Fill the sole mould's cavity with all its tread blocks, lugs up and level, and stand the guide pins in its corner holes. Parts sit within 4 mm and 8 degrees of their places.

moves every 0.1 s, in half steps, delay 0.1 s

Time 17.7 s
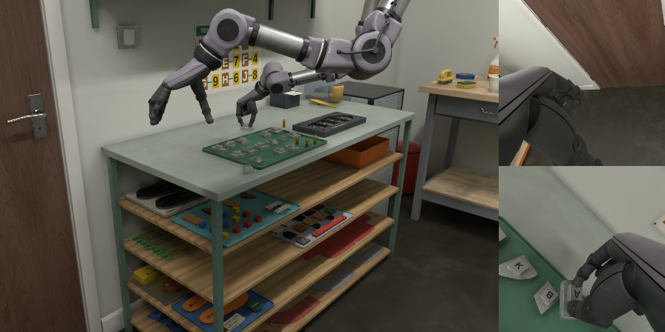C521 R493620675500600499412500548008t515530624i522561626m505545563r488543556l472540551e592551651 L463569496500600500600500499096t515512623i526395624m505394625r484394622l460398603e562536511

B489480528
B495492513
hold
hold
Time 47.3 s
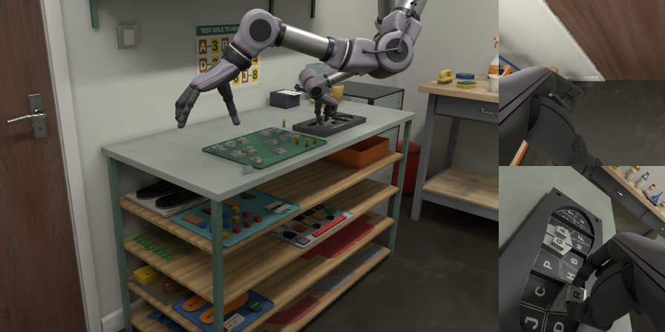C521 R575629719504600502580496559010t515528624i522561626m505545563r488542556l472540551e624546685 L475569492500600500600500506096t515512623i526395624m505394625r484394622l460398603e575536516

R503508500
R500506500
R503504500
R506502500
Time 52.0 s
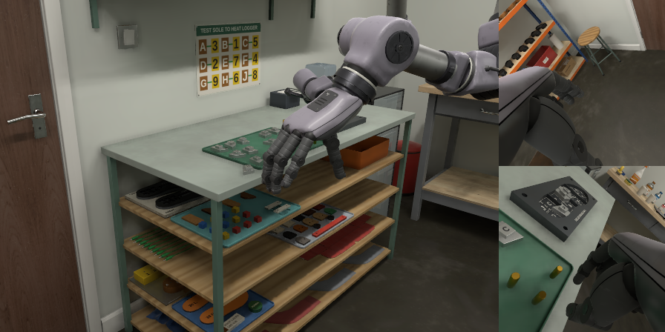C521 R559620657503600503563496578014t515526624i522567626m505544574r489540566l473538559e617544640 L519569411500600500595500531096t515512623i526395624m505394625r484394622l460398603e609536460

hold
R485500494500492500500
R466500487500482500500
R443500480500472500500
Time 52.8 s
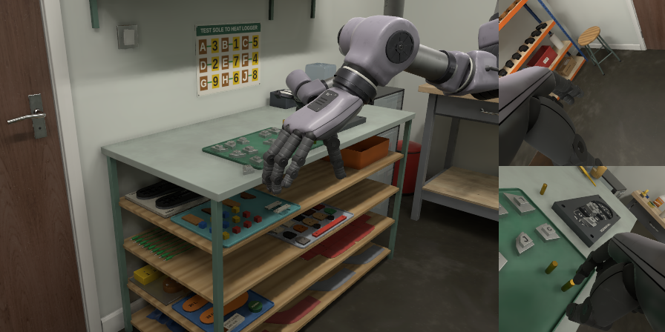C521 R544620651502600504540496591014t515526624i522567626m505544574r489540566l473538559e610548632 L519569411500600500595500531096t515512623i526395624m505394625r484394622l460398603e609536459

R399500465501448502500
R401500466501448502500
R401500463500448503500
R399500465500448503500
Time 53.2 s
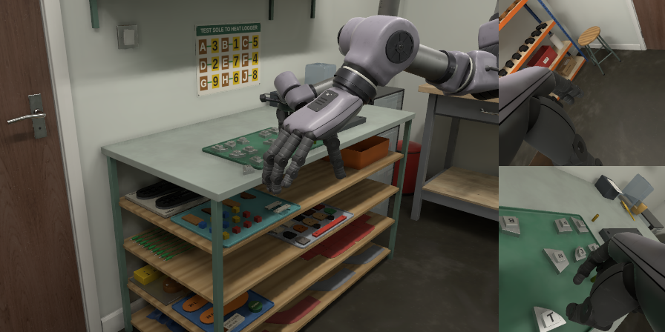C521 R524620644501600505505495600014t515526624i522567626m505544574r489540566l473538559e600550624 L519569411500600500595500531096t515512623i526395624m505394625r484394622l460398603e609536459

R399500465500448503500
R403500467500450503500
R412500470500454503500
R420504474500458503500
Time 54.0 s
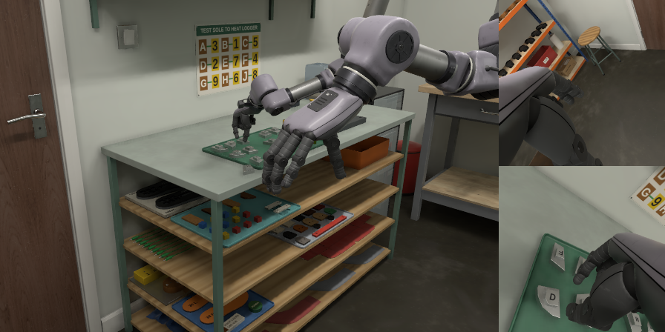C521 R488621632497600504446495584014t515526624i522567626m505544574r489540566l473538559e581550616 L519569411500600500595500531096t515512623i526395624m505394625r484394622l460398603e609536459

R493526498
R500518500
hold
hold
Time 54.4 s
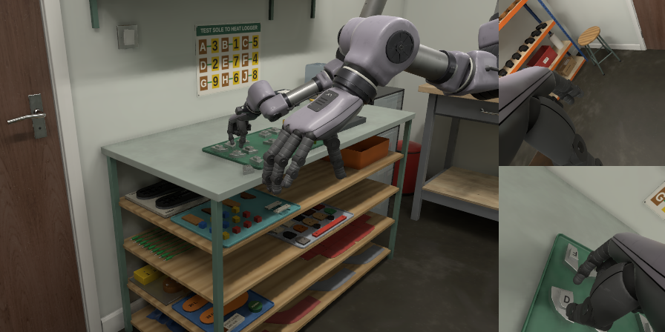C521 R486626631496600503442495581014t515526624i522567626m505544574r489540566l473538559e578549615 L519569411500600500595500531096t515512623i526395624m505394625r484394622l460398603e609536459

hold
hold
hold
R500500503
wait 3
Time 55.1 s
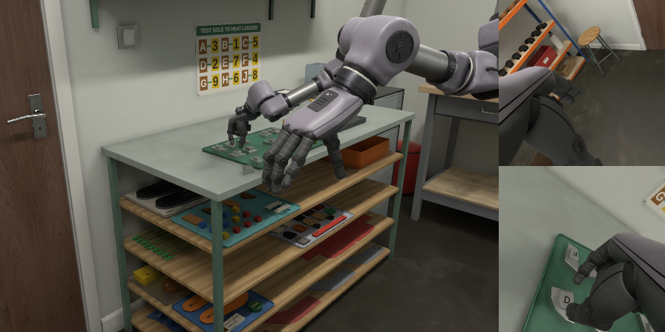C521 R486626632496600503442495581014t515526624i522567626m505544574r489540566l473538559e578549615 L519569411500600500595500531096t515512623i526395624m505394625r484394622l460398603e609536459

R502510499503500500500
R503522497
R503526497
R502524499
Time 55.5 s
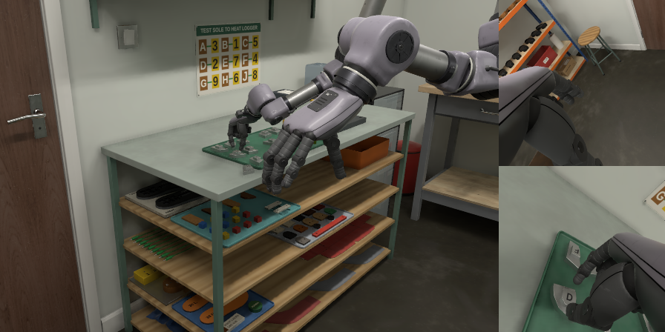C521 R486629631496600504442494581014t515526624i522567626m505544574r489540566l473538559e577549614 L519569411500600500595500531096t515512623i526395624m505394625r484394622l460398603e609536459

R500518500
R500516500
R500510500
hold
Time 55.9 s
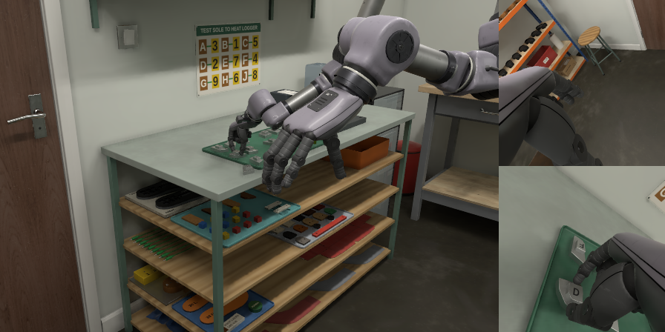C521 R486633631496600504442494581014t515526624i522567626m505544574r489540566l473538559e575548613 L519569411500600500595500531096t515512623i526395624m505394625r484394622l460398603e609536459

hold
Rt500502500i500498500
Rt500505500i499494500
hold
Rt500506500i500499500
Rt501506499
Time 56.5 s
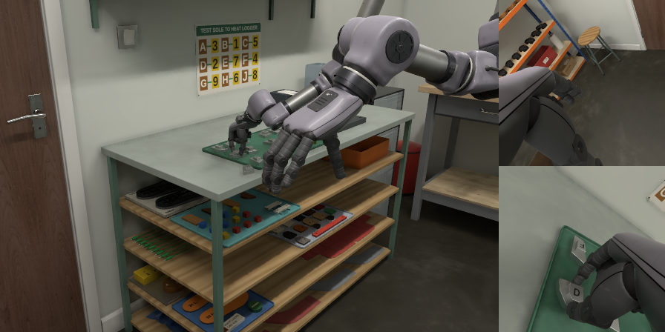C521 R486633631496600504442494581011t514528625i522565627m505544574r489540566l473538559e575548613 L519569411500600500595500531096t515512623i526395624m505394625r484394622l460398603e609536459

Rt501507499
Rt501506499i500499499
Rt501504499i500492498r500500499
Rt501508498i499487497m500500497r500500497l500500498
Rt501510497i499486496
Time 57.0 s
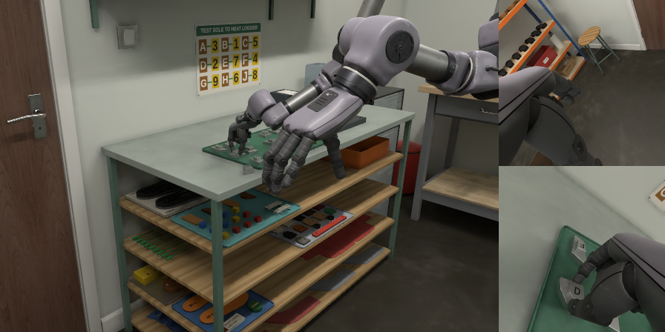C521 R486633631496600504442494581009t515531625i522567626m505544574r489540566l473538559e575548613 L519569411500600500595500531096t515512623i526395624m505394625r484394622l460398603e609536459

Rm500500497r500500497l500500497
R503502500m500500497r500500497
R501500502m500500497l500500498
R501498502m500500497r500500497l500500498
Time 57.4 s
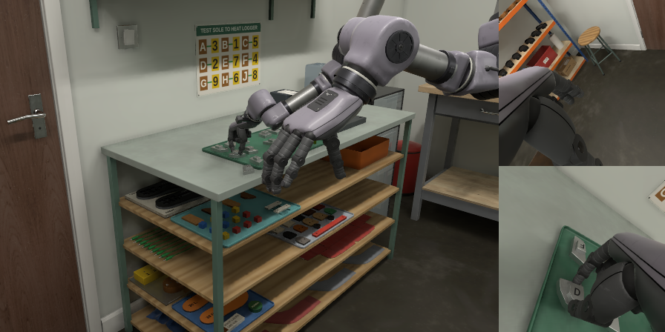C521 R486633631496600504442494581009t514531625i522566626m505544570r489540562l473538556e575548613 L519569411500600500595500531096t515512623i526395624m505394625r484394622l460398603e609536459

R501496502t502509498i499489497m500500497l500500498
R500492500t502506499i499492498m500500497r500501497l500501498
R500484500t502505499r500501499
R500470500m500501500r500501500
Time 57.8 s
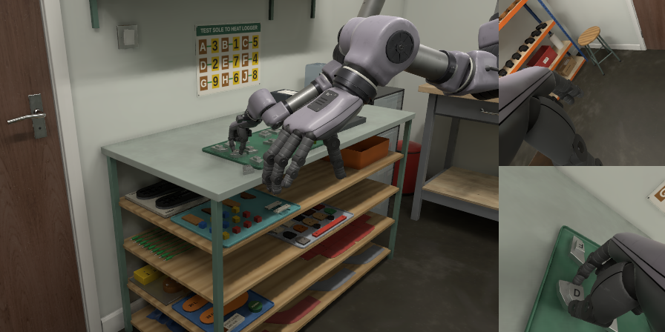C521 R486632632496600504442494581009t514530625i522565626m505544566r489540559l473538554e576548613 L519569411500600500595500531096t515512623i526395624m505394625r484394622l460398603e609536459

R500456500m500500501r500500501l500500501
R499448498t501506498m500500502r500500501
R499450498r500500501
R500468500t501507498
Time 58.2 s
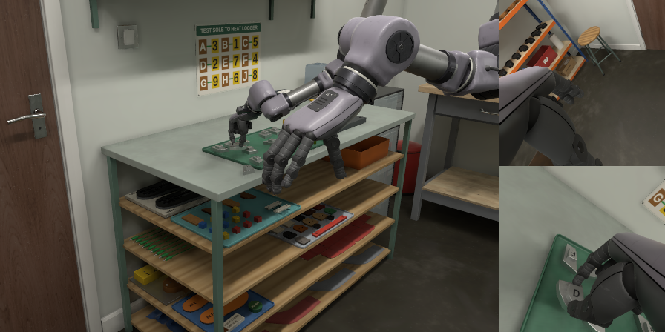C521 R486624631496600504442494581010t514529625i522564626m505544567r488541559l473539554e580549615 L519569411500600500595500531096t515512623i526395624m505394625r484394622l460398603e609536459

hold
hold
Rm500500499l500500499
hold
hold
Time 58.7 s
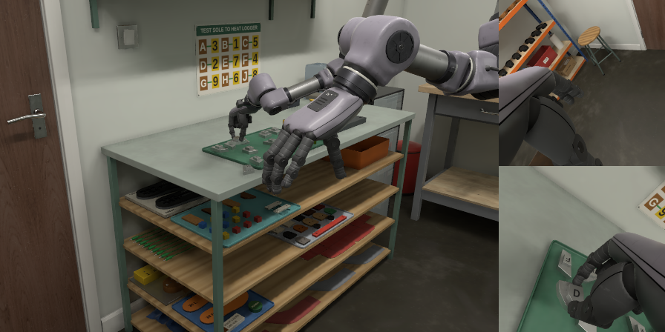C521 R486620632496600505442494581010t514529624i522564626m505544567r488541560l473539554e581550616 L519569411500600500595500531096t515512623i526395624m505394625r484394622l460398603e609536459

B500497495
B502488482
B503477464
B504467447
B505462438
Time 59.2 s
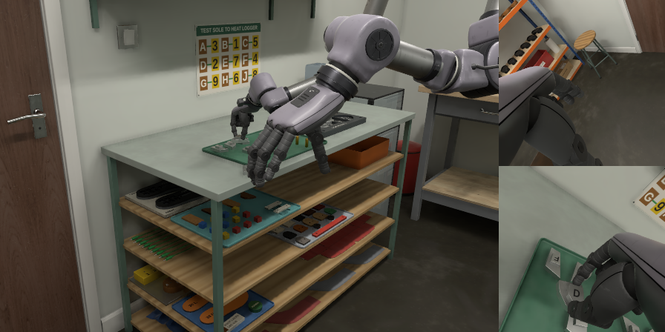C521 R488620641496600505446494584010t514529624i522564626m505544567r488541560l473539554e582550622 L510569420500600500596500527096t515512623i526395624m505394625r484394622l460398603e603536464

B505461438
B504465445
B503474458
B502486476
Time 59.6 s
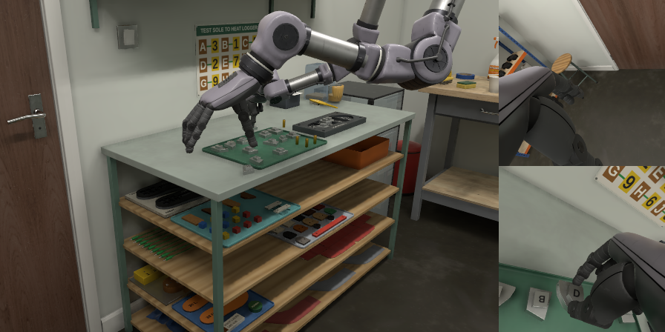C521 R498620679497600505461494592010t514529624i522564626m505544567r488541560l473539554e587550643 L481569457500600500600500510096t515512623i526395624m505394625r484394622l460398603e581536484

hold
Rt501508499i499492498r500500499
hold
hold
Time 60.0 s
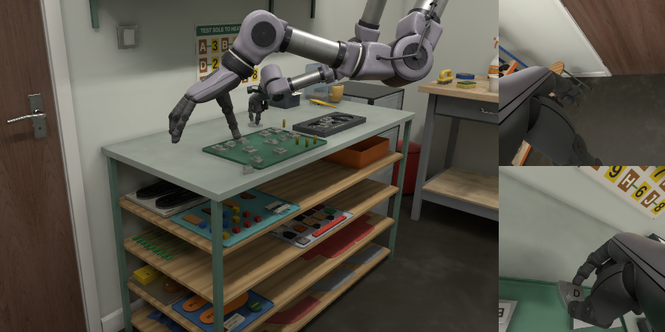C521 R502620687497600505465494593010t514529625i522564626m505544567r488541560l473539554e589550648 L476569465500600500600500506096t515512623i526395624m505394625r484394622l460398603e576536489

Rt502508498m500500499l500501500
hold
hold
R519496507500498500500i499491497r500501499l500500499
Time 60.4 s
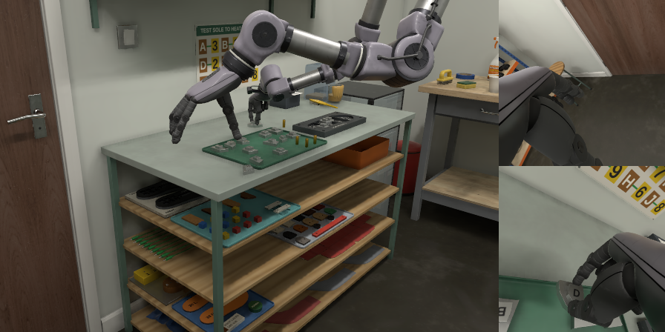C521 R502620687497600505465494593009t514530625i522565626m505544566r488541559l473539553e589550648 L476569465500600500600500506096t515512623i526395624m505394625r484394622l460398603e576536489

R541494518500496500500t501508498
R569492528502494499500i499490497m500500499
R582490535502492499500
R596490539500490500500t502509497
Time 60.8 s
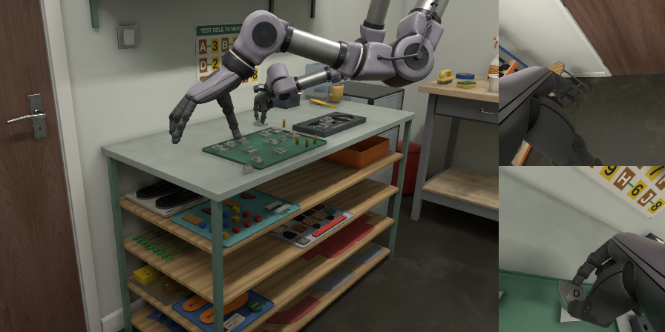C521 R509619690497600506463494593009t514530625i522564626m505544566r488542558l472539553e598550651 L476569465500600500600500506096t515512623i526395624m505394625r484394622l460398603e576536489

R604492545500490500500m500501499r500500499
R607494546502490499500l500501499
R607496546502490499500
R607498543500490500500
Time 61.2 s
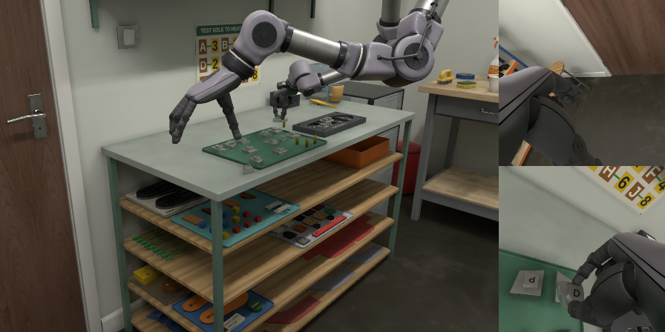C521 R530617699497600506456493590010t514530624i522564626m505545564r488542557l472539552e620546663 L476569465500600500600500506096t515512623i526395624m505394625r484394622l460398603e576536489

R606500544499490498500
R606500544500490497500
R599502542502490499500t501505499m500500499
R588506536500490500500t500503500i500498499r500501499
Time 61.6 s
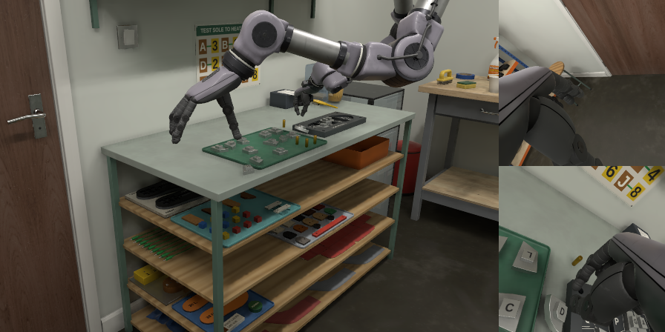C521 R551617707498600506450493586000t516538622i521555624m505545564r488542557l472540552e638534676 L476569465500600500600500506096t515512623i526395624m505394625r484394622l460398603e576536489

R576514530500492500500t499494502i500503502m500499510r500498509l501497508
R551528523t499497502i500502502
R529540512500498500500t499499502i500501502
R511538504t500503501i500497501m500500503l500500502
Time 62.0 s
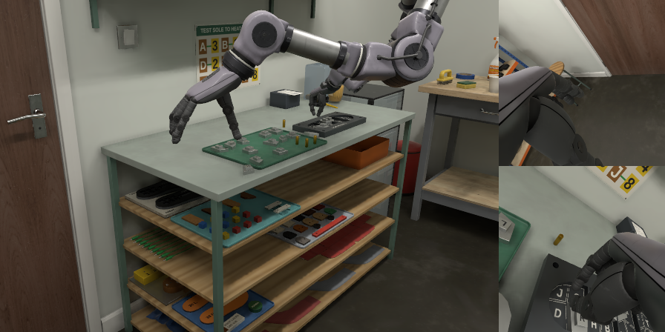C521 R567620714497600507445493583000t515535624i521557625m505543571r489540564l473537558e647525682 L476569466500600500600500506096t515512623i526395624m505394625r484394622l460398603e576536489

R503520500t500505500i499496500
R500506500t500505500i499494500
hold
R500500500t501503499i500495498m500500499
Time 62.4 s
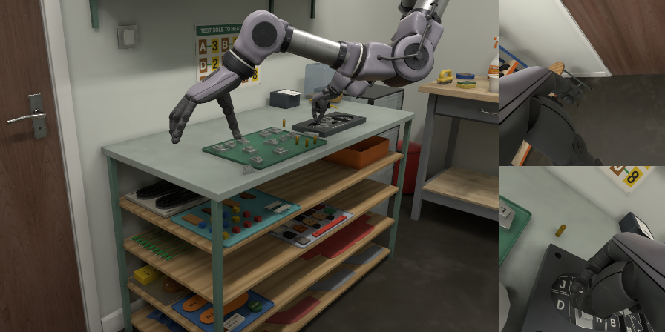C521 R568625714497600506445493583000t515540624i521553626m505543574r489540566l473537560e646527680 L476569465500600500600500506096t515512623i526395624m505394625r484394622l460398603e576536489

R500498500t501500499i500499499
R500492500t501494500i501510501
R500488500t500489500i501511500m500500501
R500484500t500488500i501517501m500500501
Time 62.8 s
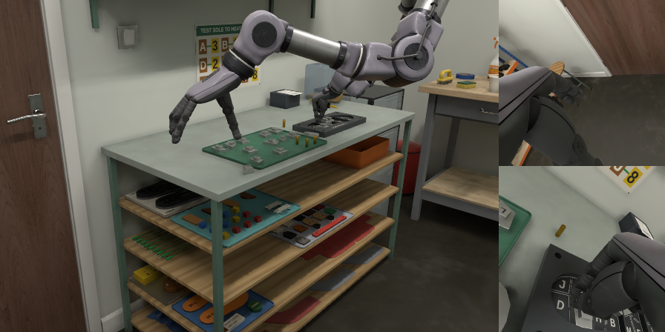C521 R568624714497600506445493583000t515538624i521550625m505543574r489540566l473537560e646527680 L476569465500600500600500506096t515512623i526395624m505394625r484394622l460398603e576536489

R498484501i502515500
R498486501i501508500
R500492500
R502496499
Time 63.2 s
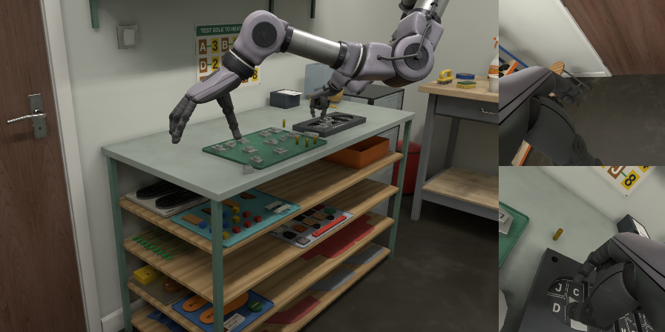C521 R568621714497600507445493583014t515527624i522568627m505543574r489540566l473537560e647525682 L476569466500600500600500506096t515512623i526395624m505394625r484394622l460398603e576536489

Ri500499499
hold
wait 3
R499500498
hold
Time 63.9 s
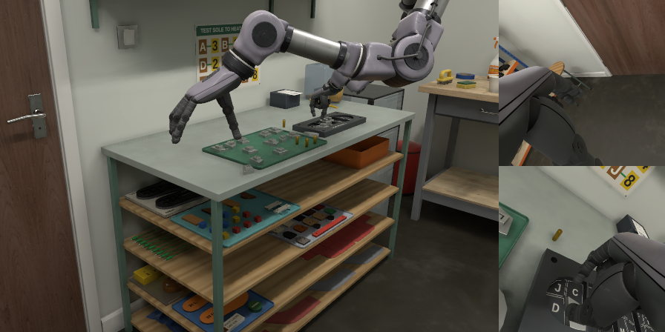C521 R568621714497600506445493583014t515526624i522566625m505543574r489540566l473537560e647524682 L476569465500600500600500506096t515512623i526395624m505394625r484394622l460398603e576536489

hold
hold
R498484494498504501500t500498500i500503500
R494468487496508501500t500494500i500507500
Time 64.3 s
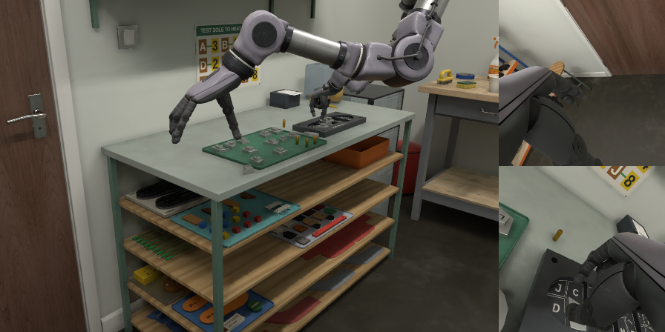C521 R568620714497600506445493583014t515526624i522566625m505543574r489540566l473537560e647524682 L476569465500600500600500506096t515512623i526395624m505394625r484394622l460398603e576536489

R487468472488518502500t500491500i501510500
R479480457484528503500t501492500i501508500
R475492445481534506500t500495500
R472498442480536507500
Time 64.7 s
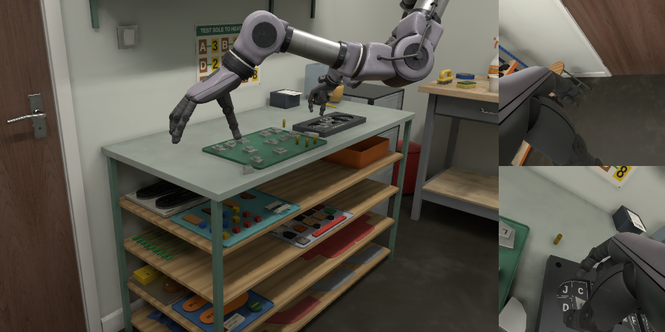C521 R565615707495600499458499591028t515517624i523576625m505543574r489540566l473537560e648524682 L476569466500600500600500506096t515512623i526395624m505394625r484394622l460398603e576536489

R476506447481534508500
R478516453484532509500t500499500
R486530468490520506500
R493538482494510502500
